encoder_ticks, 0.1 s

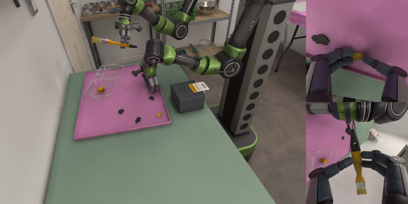R joints -13 26 107 19 -108 -67, 608 49 1049, 20 89 -41, -24 45 86, 15, tips 0 -16 129, 12 16 130, -12 16 130. L joints -3 10 106 39 -99 119, 524 127 845, 1 -1 -100, 24 -97 1, 18, tips 0 20 130, 12 -15 132, -12 -15 132. Torso joints 574. Base. Camera 663 900 1411, -14 -75 -64, -97 25 -7
1905,2348,3262,2267,819,1284,15,0,-16,129,12,16,130,-12,16,130,2011,2157,3258,2489,922,3405,18,0,20,130,12,-15,132,-12,-15,132,574,0,0,2048

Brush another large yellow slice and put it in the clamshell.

1906,2349,3261,2267,819,1284,0,0,-5,122,12,6,125,-12,6,125,2010,2161,3260,2486,914,3411,3,0,21,129,12,-9,131,-12,-8,131,573,0,0,2048
